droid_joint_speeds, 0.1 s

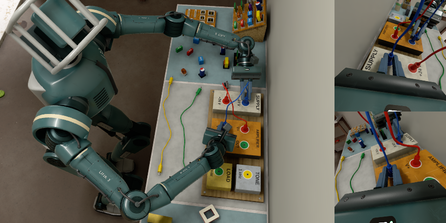R joints 66 35 -79 82 -58 38 -60, 553 -16 872, 19 86 -47, 98 -21 0, 14. L joints 71 25 -75 38 -44 71 -90, 632 121 874, 8 -87 -48, -100 -8 0, 14. Torso joints 335. Base. Camera 482 -697 2070, -11 51 -85, 99 12 -5

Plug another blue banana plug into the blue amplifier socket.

[-0.01, -0.09, -0.08, -0.14, -0.07, 0.02, 0.00, 1.00, -0.06, -0.13, -0.02, -0.25, -0.03, 0.00, -0.08, 1.00, -0.002, 0.000, 0.000, 0.00]
